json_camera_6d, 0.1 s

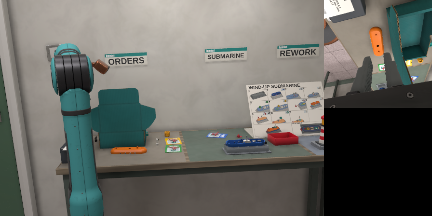R -358 -42 1460, 41 89 19, -2 -20 98, 21. Base. Camera 1310, -5 -98 -20
{"arm": {"position": [-0.358, -0.042, 1.460], "rotation": [-0.911, 0.406, 0.067, -0.017, -0.202, 0.979], "gripper": 0.021}, "base": [0.000, 0.000, 0.000]}

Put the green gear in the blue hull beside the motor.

{"arm": {"position": [-0.402, -0.030, 1.526], "rotation": [-0.860, 0.502, 0.087, -0.018, -0.201, 0.979], "gripper": 0.021}, "base": [0.000, 0.000, 0.000]}
